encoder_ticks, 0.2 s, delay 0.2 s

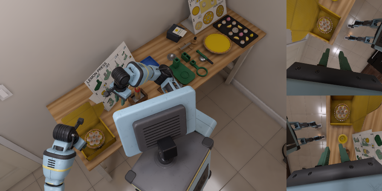R joints 105 32 -55 101 102 -115 -15, 428 -143 367, 0 18 -98, 100 -2 0, 30. L joints 114 35 -67 98 -74 112 -23, 439 160 368, -1 -10 -99, -100 3 1, 30. Torso joints 489. Base. Camera -12 238 1451, 29 -39 -87, -82 -58 -1
3248,2417,1424,3202,3213,744,1880,30,3346,2444,1286,3159,1207,3320,1788,30,489,0,0,2048

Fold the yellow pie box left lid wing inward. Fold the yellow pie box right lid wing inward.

3248,2417,1425,3202,3214,743,1880,30,3346,2443,1286,3160,1207,3320,1790,30,489,-1,65,1994
